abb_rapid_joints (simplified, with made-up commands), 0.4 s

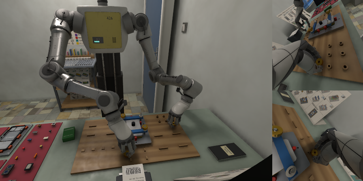R joints 49 13 -70 72 24 -52 48, 671 85 49, -1 -1 -100, 86 51 -1, 31, tips 15 28 134, 25 75 136, 7 75 135, -11 44 70. L joints 7 18 13 98 50 -91 -62, 519 373 25, 0 1 -100, -50 86 0, 24, tips 15 -28 134, 25 -69 136, 7 -68 135, -11 -44 71. Torso joints 841. Base. Camera 1088 64 544, -88 14 -45, 15 99 1
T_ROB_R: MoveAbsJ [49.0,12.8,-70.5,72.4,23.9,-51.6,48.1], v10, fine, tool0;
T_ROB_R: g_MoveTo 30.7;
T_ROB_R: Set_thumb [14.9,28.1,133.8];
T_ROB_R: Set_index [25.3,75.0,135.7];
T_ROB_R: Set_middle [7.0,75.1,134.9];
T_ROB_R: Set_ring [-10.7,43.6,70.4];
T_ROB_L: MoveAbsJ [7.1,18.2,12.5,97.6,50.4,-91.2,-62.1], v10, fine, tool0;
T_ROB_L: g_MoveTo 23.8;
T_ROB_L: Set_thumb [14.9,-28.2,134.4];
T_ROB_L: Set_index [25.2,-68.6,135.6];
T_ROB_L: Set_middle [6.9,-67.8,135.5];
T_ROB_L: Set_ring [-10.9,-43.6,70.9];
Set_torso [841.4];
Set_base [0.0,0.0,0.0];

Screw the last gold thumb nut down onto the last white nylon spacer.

T_ROB_R: MoveAbsJ [48.9,12.5,-70.4,71.4,23.3,-50.7,48.2], v20, fine, tool0;
T_ROB_R: g_MoveTo 34.8;
T_ROB_R: Set_thumb [14.5,25.6,134.1];
T_ROB_R: Set_index [25.6,76.3,135.7];
T_ROB_R: Set_middle [7.0,76.7,135.0];
T_ROB_R: Set_ring [-10.7,43.6,70.8];
T_ROB_L: MoveAbsJ [5.3,15.2,12.2,103.4,46.4,-90.9,-55.5], v60, fine, tool0;
T_ROB_L: g_MoveTo 6.9;
T_ROB_L: Set_thumb [15.8,-39.1,132.2];
T_ROB_L: Set_index [24.7,-61.0,134.0];
T_ROB_L: Set_middle [6.1,-65.4,133.5];
T_ROB_L: Set_ring [-10.9,-43.7,65.7];
